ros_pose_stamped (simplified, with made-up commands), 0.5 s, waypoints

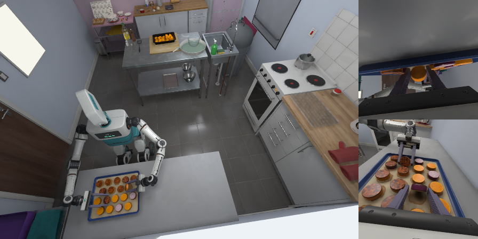R 628 -45 825, 4 84 -54, 100 -5 0, 62. L 557 123 824, 1 -90 -44, 100 1 0, 53. Base. Camera 832 592 2138, -55 3 -83, 14 99 -5
right_pose: {position: {x: 0.6281, y: -0.0453, z: 0.8255}, orientation: {x: -0.635, y: -0.607, z: -0.347, w: 0.329}}
right_gripper: {position: 0.0624}
left_pose: {position: {x: 0.5575, y: 0.1231, z: 0.8242}, orientation: {x: 0.597, y: 0.602, z: -0.373, w: 0.377}}
left_gripper: {position: 0.0533}
base: {forward: 0.0000, left: 0.0000, turn_left: 0.000}

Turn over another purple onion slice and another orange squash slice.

right_pose: {position: {x: 0.6288, y: -0.0445, z: 0.8492}, orientation: {x: -0.636, y: -0.607, z: -0.346, w: 0.329}}
right_gripper: {position: 0.0638}
left_pose: {position: {x: 0.5581, y: 0.1238, z: 0.8500}, orientation: {x: 0.597, y: 0.602, z: -0.373, w: 0.376}}
left_gripper: {position: 0.0638}
base: {forward: -0.0001, left: 0.0000, turn_left: 0.000}
